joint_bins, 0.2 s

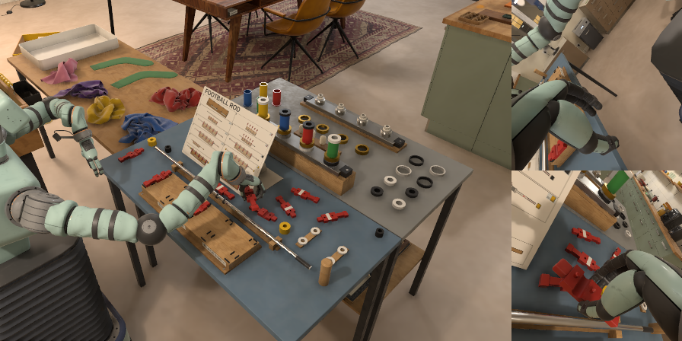R joints 64 61 -20 65 74 -95 60, 660 -485 100, 0 1 -100, 89 -46 0, 28, tips 13 19 105, 17 59 106, 3 59 105. L joints 80 47 -48 131 113 -85 30, 335 -1 114, 2 0 -100, 5 100 0, 43, tips 12 -11 104, 18 -67 105, 3 -67 105. Torso joints 192. Base. Camera -57 -1261 1089, 53 56 -64, 73 -69 0

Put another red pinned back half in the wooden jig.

116 136 129 144 125 116 165 41 128 128 128 128 128 128 128 128 128 128 128 128 128 128 128 128 137 128 128 128 128 128 128 128 128 128 128 128 128 128
